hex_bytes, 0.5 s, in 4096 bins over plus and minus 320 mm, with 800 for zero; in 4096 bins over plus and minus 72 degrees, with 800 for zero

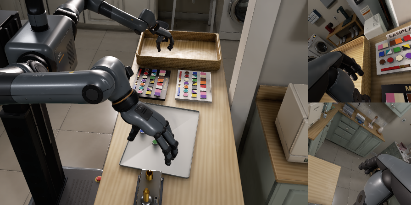R 6 582 540, 0 100 0, 91 0 -41, 96, tips 17 -13 122, 29 106 123, 6 107 125, -18 107 121. L 77 867 1546, 0 100 1, -93 0 -36, 44, tips 16 -16 124, 26 -77 125, 6 -77 125, -13 -40 66. Base. Camera 1033, 1 63 77, 100 -2 0

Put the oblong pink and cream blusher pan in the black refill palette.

done
